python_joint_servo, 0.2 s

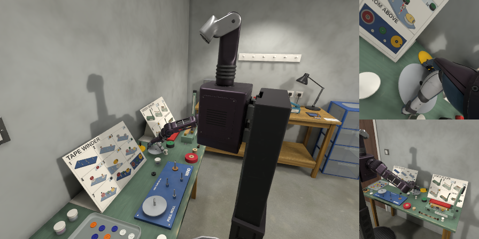R joints 32 45 -58 85 28 -41 40, 521 -222 41, 1 0 -100, 99 13 1, 81, tips 14 -16 100, 18 96 101, 3 96 102, -11 94 100, -24 87 86. Torso joints 793. Base. Camera -87 598 686, 43 -82 -38, -89 -46 1
arm.servo_j([0.552, 0.783, -1.013, 1.475, 0.493, -0.720, 0.705])
arm.gripper.move(0.081)
arm.move_thumb(0.014, -0.016, 0.100)
arm.move_index(0.018, 0.096, 0.101)
arm.move_middle(0.003, 0.096, 0.102)
arm.move_ring(-0.011, 0.094, 0.100)
arm.move_little(-0.024, 0.087, 0.086)
torso.move(0.793)
base.move(0.000, 0.000, 0.000)

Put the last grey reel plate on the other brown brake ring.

arm.servo_j([0.469, 0.874, -1.003, 1.722, 0.426, -0.796, 0.774])
arm.move_thumb(0.011, -0.007, 0.103)
arm.move_index(0.017, 0.088, 0.104)
arm.move_middle(0.003, 0.090, 0.103)
arm.move_ring(-0.010, 0.090, 0.101)
